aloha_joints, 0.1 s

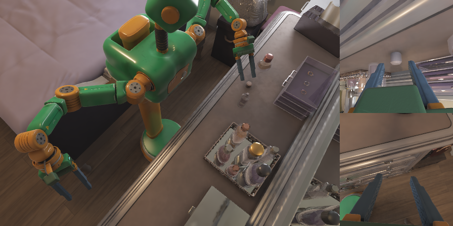R joints 76 133 -54 81 -71 89 -24, 153 -543 1134, 47 -18 -86, -35 -94 0, 54. L joints 62 121 -72 134 -52 28 -41, 339 252 1060, 67 -44 -60, 55 84 0, 46. Torso joints 836. Camera 427 -408 1818, -29 34 -89, 78 63 -1
[1.090, 2.107, -1.261, 2.337, -0.901, 0.495, -0.713, 0.58, 1.334, 2.323, -0.945, 1.415, -1.240, 1.558, -0.419, 0.68, 0.836]

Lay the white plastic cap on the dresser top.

[1.221, 2.243, -1.205, 2.306, -0.742, 0.723, -0.790, 0.58, 1.334, 2.322, -0.945, 1.415, -1.240, 1.558, -0.419, 0.68, 0.836]
